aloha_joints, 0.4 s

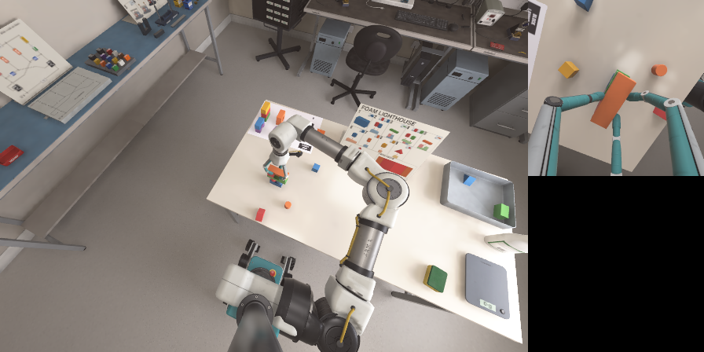R joints 113 9 -103 80 -72 83 74, 526 111 149, 0 -1 -100, -100 10 0, 43, tips 0 -30 199, 23 14 200, -23 14 199. Torso joints 265. Camera 132 19 987, 38 16 -91, 38 -93 0
[1.969, 0.148, -1.795, 1.393, -1.264, 1.457, 1.291, 0.25, 0.000, -0.030, 0.199, 0.023, 0.014, 0.200, -0.023, 0.014, 0.199, 0.265]

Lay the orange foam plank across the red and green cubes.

[1.953, 0.148, -1.803, 1.397, -1.277, 1.442, 1.279, 0.16, 0.000, -0.025, 0.199, 0.020, 0.009, 0.198, -0.023, 0.012, 0.199, 0.265]
